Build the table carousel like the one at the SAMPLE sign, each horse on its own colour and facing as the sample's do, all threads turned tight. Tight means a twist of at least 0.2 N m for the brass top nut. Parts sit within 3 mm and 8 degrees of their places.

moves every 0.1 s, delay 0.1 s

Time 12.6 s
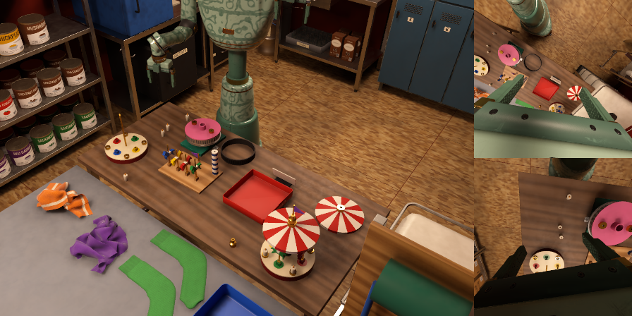C541 R410776706501600500595499468110e437732771 L556677667500600501595501468110e617639703

hold
hold
L500500500
hold
hold
R501497495499499500500
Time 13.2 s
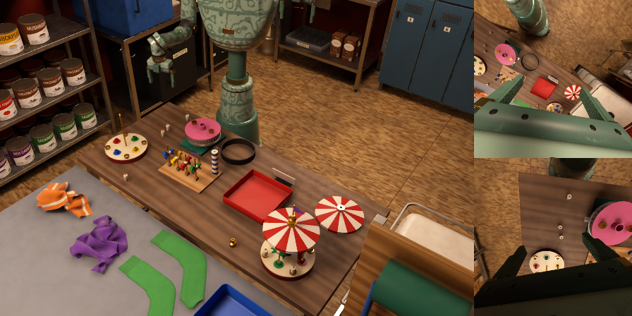C541 R409776706501600500595499468110e437732771 L559677666500600501595500468110e618640703

R502491485496497501500e494498495
R504482472493495501500e488496491
R507474461490493501500e483495486
R512466452487491502500e479493482
R517459447485488502500e474490479
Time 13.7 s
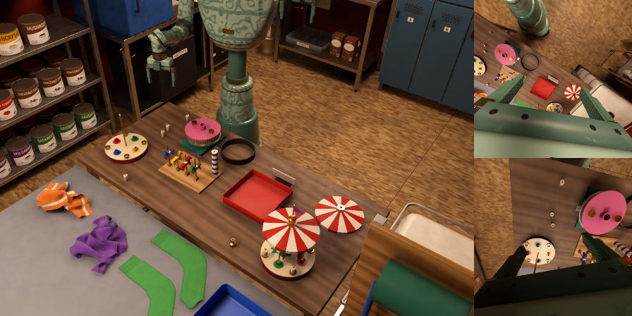C541 R413766690499599486598498478110e430729765 L559677666501600501595500468110e618640703

R523452445484486502500e470486475
R529449448484484502500e466482473
R534450455486482502500e463477472
R536453464489481502500e460471472
R535461475492481502500e459467474
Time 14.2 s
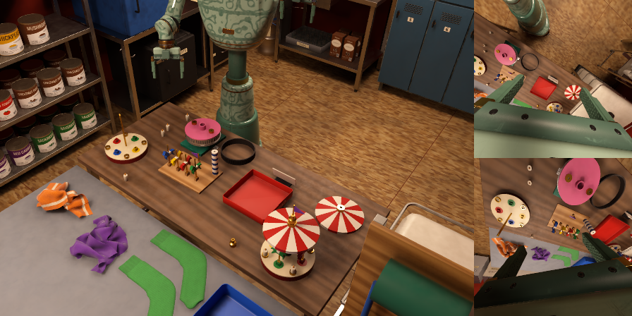C541 R429741665503592462600500508110e413719751 L559677666500600500595500468110e618639703

R531470487495482503500e459463478
R524481499499485503500e459459482
R514490509503488503500e460456486
R502499517507491503500e462454490
R490505523510495503500e465454495
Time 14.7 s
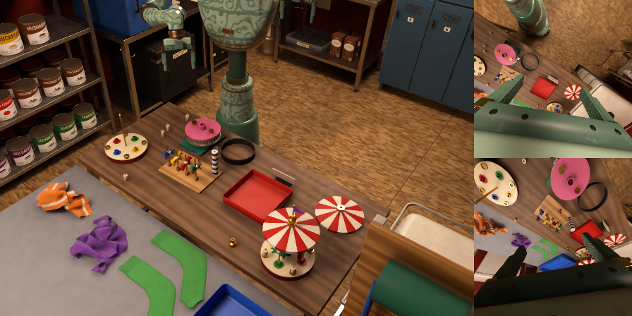C541 R439733665506593464594506533110e392698742 L559677666500600501595500468110e618639703

R480509527512499503500e467454500
R472511530513504502500e470456505
R467510532513507501500e474459509
R466509533513509501500e477462512
R467507531512510500500e481468513
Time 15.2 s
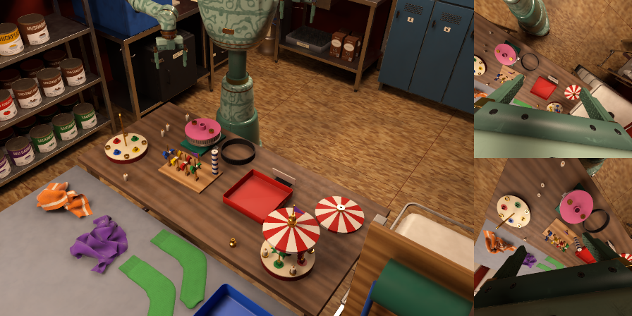C541 R425738680501599484596504528110e378676744 L559677666500600500595500468110e618639703

R469505529510511500500e484472513
R474503526508511499500e487476513
R480502521507510499500e491481510
R485501516505507499500e494488508
R490501511504505500500e496491505
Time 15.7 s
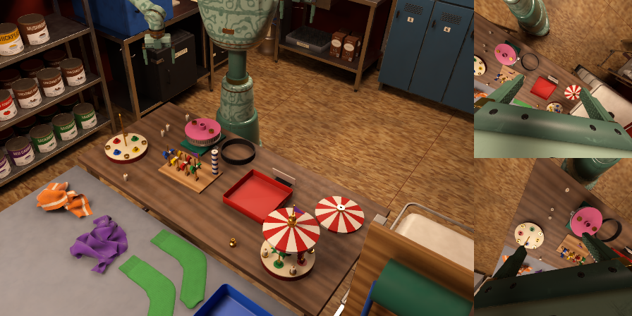C541 R412740692500600498599500511110e371665751 L559677666500600500595500468110e618639703

hold
hold
hold
hold
R500500501
R500502501 L500502500
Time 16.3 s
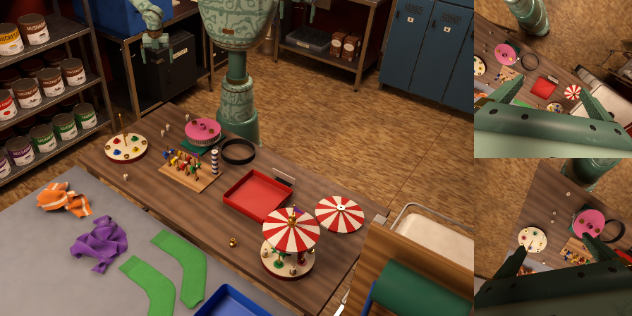C541 R411740694500600500600500508110e371664751 L559677666500600501595500468110e618640703

R500505501e500508502 L500505500e500505500
R500509500e499513502 L500509500e500511500
R500514500e499517501 L500514501e500516499
R500518500e500520501 L500517501e500520499
R500521500e500522501 L500521500e500521499
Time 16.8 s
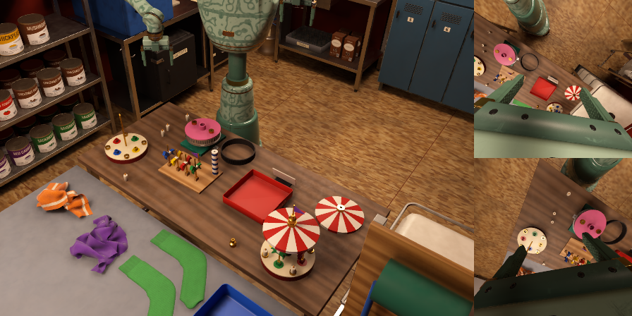C541 R411744694500600500600500508110e371668751 L559681666500600501595500468110e618644703

R500524501e500524501 L500525500e500524500
R500524501e500524501 L500524500e500525500
R500523501e500524501 L500523501e500525499
R500520500e500521501 L500519501e500521499
R500517500e500518500 L500517500e500518500
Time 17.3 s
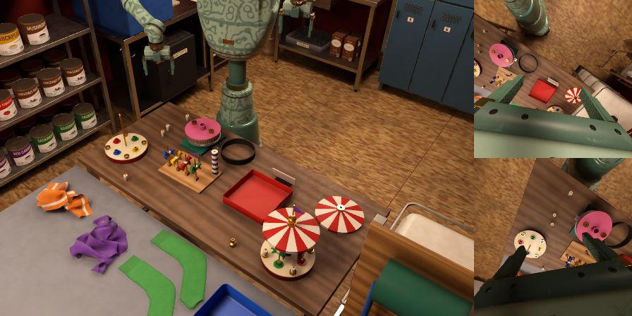C541 R411758694500600500600500508110e371683752 L559695666501600501595500468110e618658702

R500518500e499519500 L500518500e500519500
R500520500e499522501 L500521500e500522500
R500522500e499523501 L500522500e500523499
R500521500e499522500 L500521501e500523499
R500521500e499523500 L500521501e500523499
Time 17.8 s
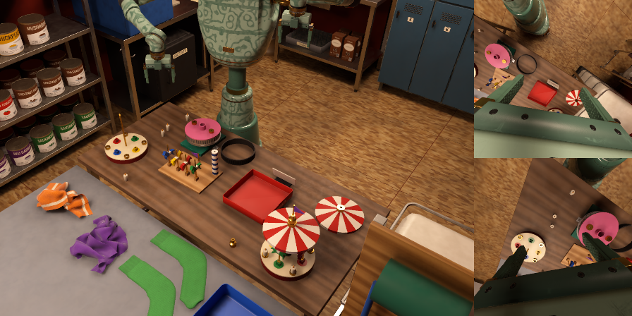C541 R411769694500600500600500508110e371694751 L559705666501600500595500468110e618669702

R500522501e499524500 L500522501e500524499
R500523501e499524500 L500523500e500524499
R500523500e499524500 L500523500e500525499
R500522500e499524500 L500521500e500524499
R500522500e499524500 L501522500e500524499
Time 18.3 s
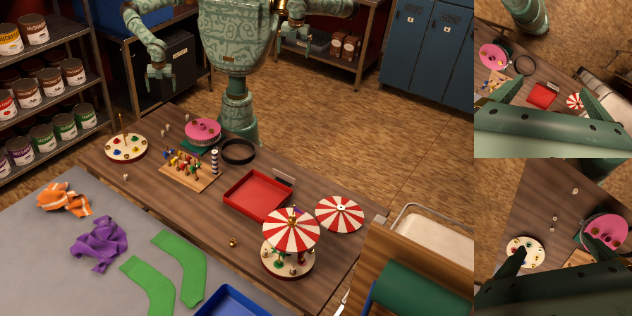C541 R411779694500600500600500508110e371704751 L559716666500600500595500468110e618680702

R500521501e499522500 L501521500e500523499
R500522501e499522500 L500522501e500523499
R500521500e499522500 L500521501e500522499
R500519500e499521499 L500519500e500521499
R500520500e498522499 L500520500e500522498
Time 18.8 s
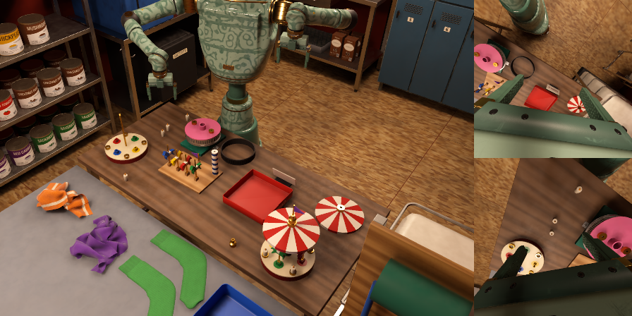C541 R411791694500600500600500508110e370717751 L559728666501600500595500468110e618692701

R500521501e498523499 L500521501e500523498
R500522500e498524499 L500522501e500524498
R500523500e498524499 L500523500e500525498
R500524500e498525499 L500524500e500525498
R500523500e498525499 L500523500e500525498
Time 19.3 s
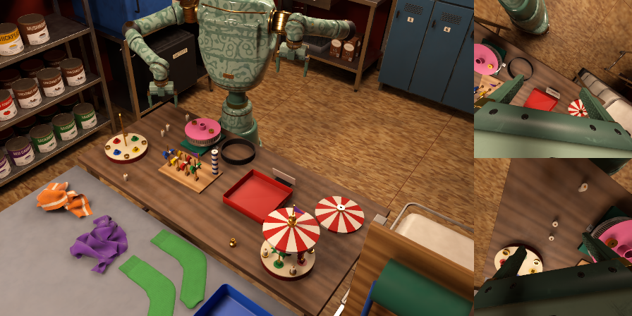C541 R411802694500600500600500508110e369729751 L559739666500600500595500468110e618704701

R501523501e498525499 L500523500e500526497
R501522501e498524499 L500522501501500500500e500525497
R500520500e498523499 L500520501e500523498
R500517500e497521499 L500517501e500522498
R500513501e497519500 L500513501e500521498
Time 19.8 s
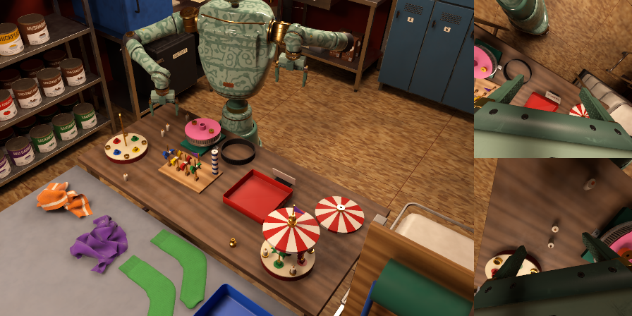C541 R411814694500600500600500508110e368741750 L559751666500600501595500468110e618717699

R500509501e498513500 L500509501e500515498
R500505500e499507500 L501506501e500508499
R500502500 L501502501
hold
hold
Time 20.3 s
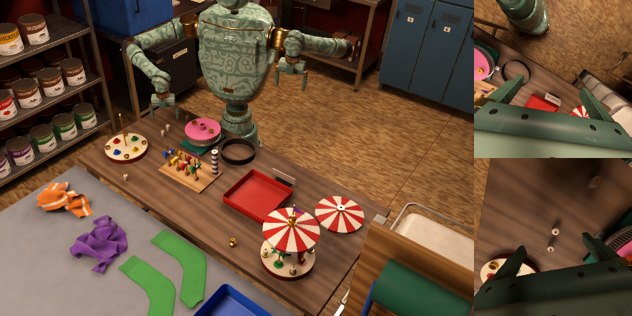C541 R411818694500600500600500508110e367747750 L559755666500600501595500468110e618724699

hold
R501505501500500500460
R502509502500500500460
R503515502500500499460
R503520503500500499465
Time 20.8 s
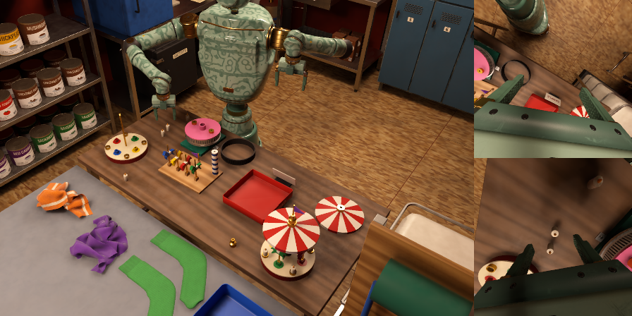C541 R411821694500600500600500508068e367748750 L559755666500600501595500468110e618724699

R503523503
R502523502
R501521500500500500500 L500500500
R500518500
R500512501
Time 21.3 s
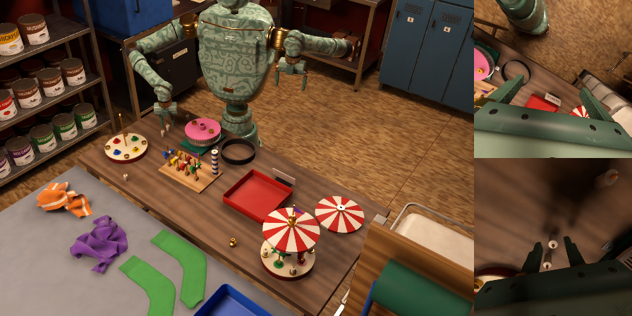C541 R412832695501600500600499508042e369754749 L559755666501600501595500468110e618724699

R500507501
L500500501499500500500
R500501500
hold
R500500500500500500460
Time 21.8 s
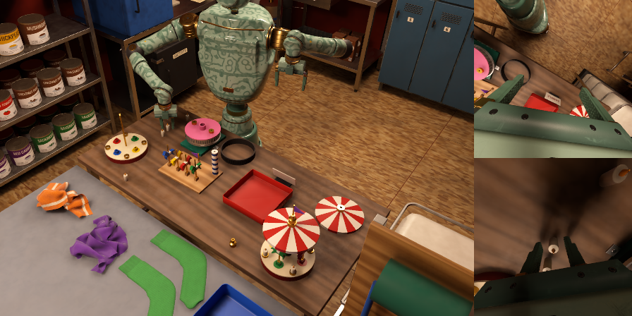C541 R412835695501600500600499508042e370756749 L559755666501600500595500468110e618724699

R500500500500500500460
R500500501500500500462
hold
hold
R500500500
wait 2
R500494500
R499487500
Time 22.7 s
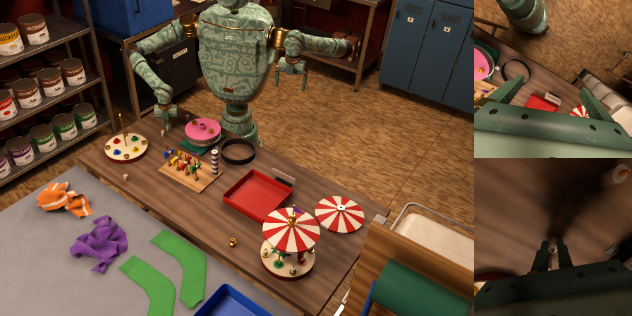C541 R412835695501600500600499508016e370756749 L559755666501600500595500468110e618724699

R493478497
R484473494
R472475489501501500500
R462480485500502500500
R455485483500502500500
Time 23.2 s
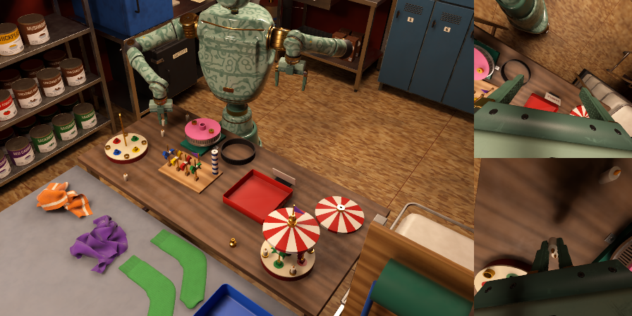C541 R406825692501600501600499508016e367750751 L559755666500600500595500468110e618724699

R454490483500502500500
R453494482500502500500
R453496482500502501500
R453498482500502501500
R455500482
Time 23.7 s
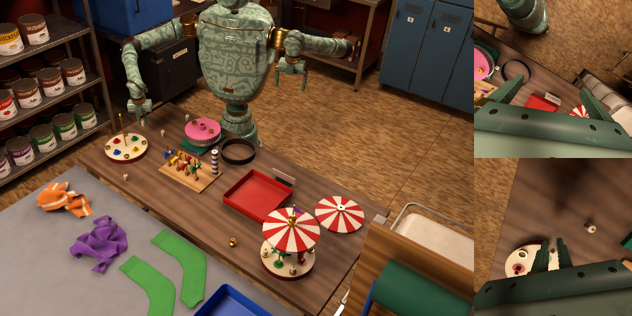C541 R382820682501600501600499504016e367748751 L559755666501600500595500468110e618724699

R461503485499501501500
R468506488499501501500
R479508492
R490508496
R497505498500500501500
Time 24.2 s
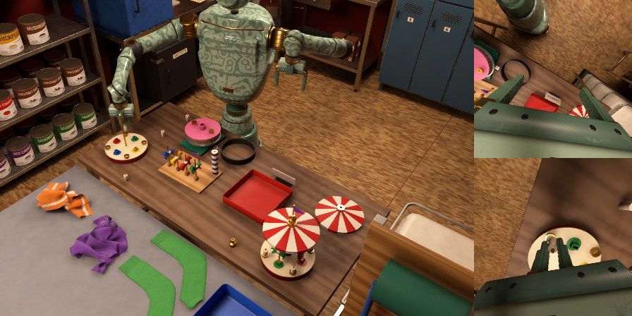C541 R362823674501600501600499502016e371750744 L559755666501600500595500468110e618724699

R499502500
hold
hold
hold
R501502500
R501504499
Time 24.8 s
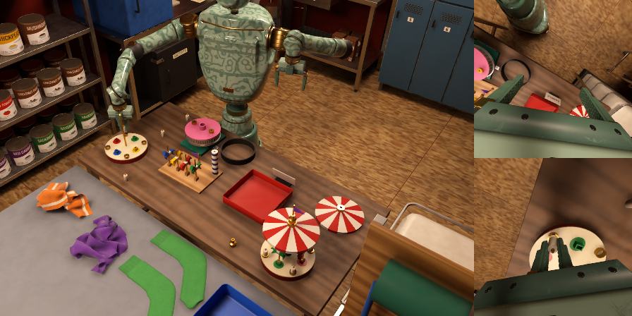C541 R362824674500600501600500502016e371750744 L559755666501600500595500468110e618724699

R500506499
R500506500
R500505501
R500505500
R500505500
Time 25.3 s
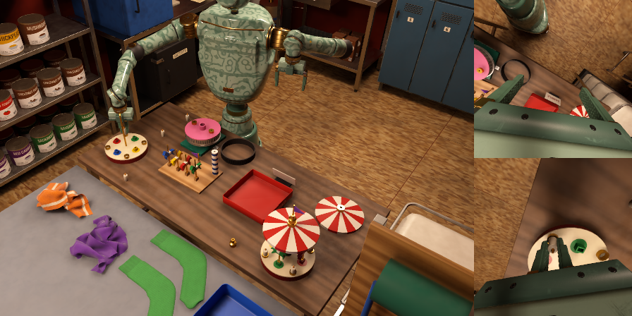C541 R362826674501600501600499502016e372752743 L559755666501600500595500468110e618724699

R501505500
R500505500
R500504501
R500502501
hold
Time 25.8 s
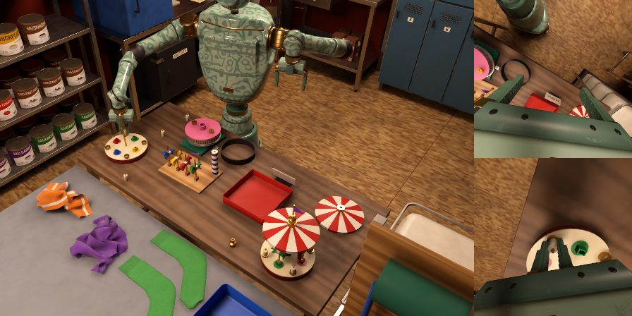C541 R362829674500600500600500502016e372753743 L559755666500600500595500468110e618724699

hold
R500500500500500500500
hold
hold
hold
R500500500500500500516
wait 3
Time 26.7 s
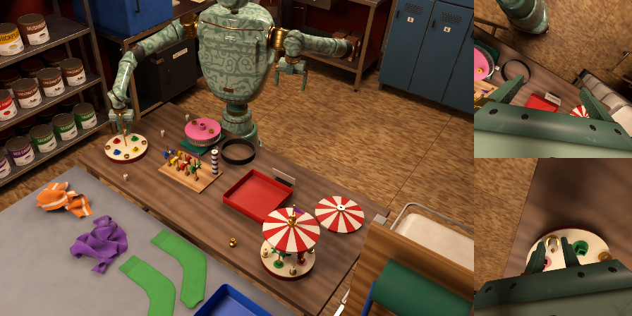C541 R362829674500600501600500502032e372753742 L559755666501600500595500468110e618724699

R500498501
R500494501
R500487501
R501477501
R505470503
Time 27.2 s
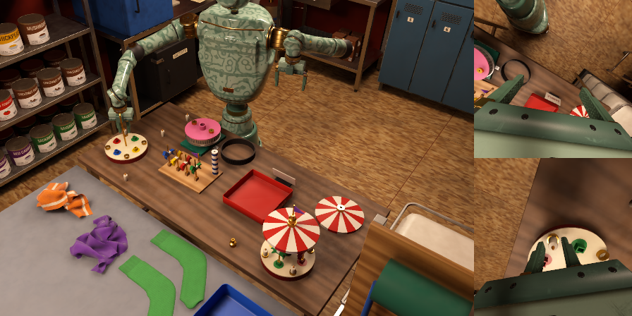C541 R362824674500600501600500502032e371751744 L559755666501600500595500468110e618724699

R516472509500498500500
R527478516501495500503
R537487522501492500500
R544493525500490499500
R547498527500489499500
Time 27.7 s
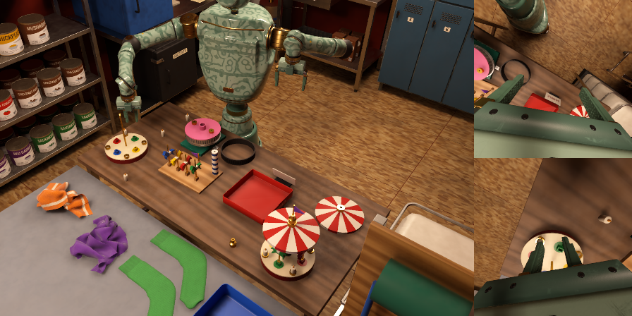C541 R377814683500600500599500512035e366746753 L559755666501600501595500468110e618724699

R547501527501489499500
R547504527501488499500
R547505527501488499503
R547506527501488499500
R547507528501488499500
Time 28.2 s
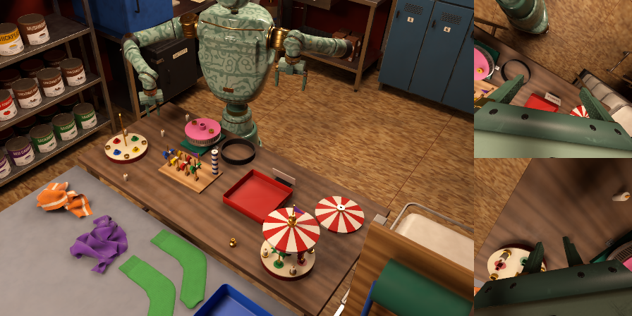C541 R399815695500600501595499531038e364746758 L559755666501600501595500468110e618724699

R547507527500488500500
R547508527500488500503
R546509527501488499500
R545509526501489499500
R539510522500492499500
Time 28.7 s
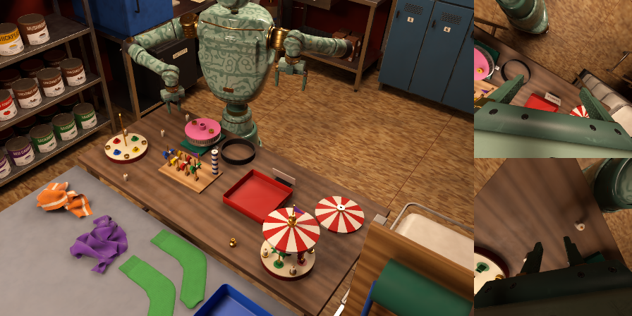C541 R423818710501600501586499550041e366750755 L559755666501600500595500468110e618724699

R531511518500495500500
R521511512
R512509507
R505505503
hold
